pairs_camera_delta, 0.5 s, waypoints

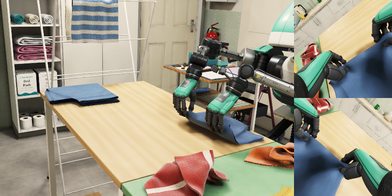R 168 61 1316, 14 95 28, -77 28 -57, 4, tips 18 42 122, 22 62 127, 4 60 125, -12 55 122, -27 56 109. L 249 103 1176, 4 90 43, 89 -23 39, 1, tips 23 -42 123, 28 -60 126, 4 -57 126, -13 -51 122, -27 -53 110. Base. Camera 478, 3 -96 -29

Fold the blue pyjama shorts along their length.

R: position x=-41 y=+4 z=-21 rotation rx=-1.2 ry=-1.1 rz=+1.1 grip=-4 thumb thumb_x=+1 thumb_y=+29 thumb_z=-16 index index_x=-3 index_y=-25 index_z=-10 middle middle_x=+0 middle_y=-11 middle_z=-5 ring ring_x=+0 ring_y=-2 ring_z=+0 little little_x=+0 little_y=-1 little_z=+0 | L: position x=-38 y=+4 z=-20 rotation rx=-0.7 ry=-1.5 rz=+1.5 grip=-1 thumb thumb_x=-2 thumb_y=-31 thumb_z=-17 index index_x=-8 index_y=+24 index_z=-10 middle middle_x=+1 middle_y=+11 middle_z=-6 ring ring_x=+0 ring_y=+1 ring_z=+0 little little_x=+0 little_y=+1 little_z=+0 | base forward=+0 left=+0 turn_left=+0.0
